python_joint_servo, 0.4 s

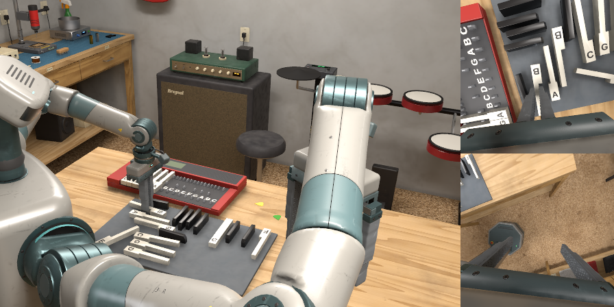R joints 165 72 -128 109 -58 115 -142, 387 -479 1272, 0 0 -100, 0 -100 0, 128. L joints 100 60 -115 112 -92 73 -15, 541 362 891, 0 0 -100, -92 -39 0, 11. Torso joints 708. Base. Camera -162 -900 1776, 57 69 -44, 78 -63 2
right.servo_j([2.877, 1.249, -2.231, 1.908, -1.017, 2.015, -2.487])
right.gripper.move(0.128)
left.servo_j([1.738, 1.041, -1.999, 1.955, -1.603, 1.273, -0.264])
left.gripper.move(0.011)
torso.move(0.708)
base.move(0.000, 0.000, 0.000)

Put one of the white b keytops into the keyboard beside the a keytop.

right.servo_j([2.875, 1.250, -2.232, 1.910, -1.019, 2.012, -2.486])
left.servo_j([1.823, 1.046, -1.970, 1.926, -1.518, 1.353, -0.453])
left.gripper.move(0.000)
torso.move(0.709)
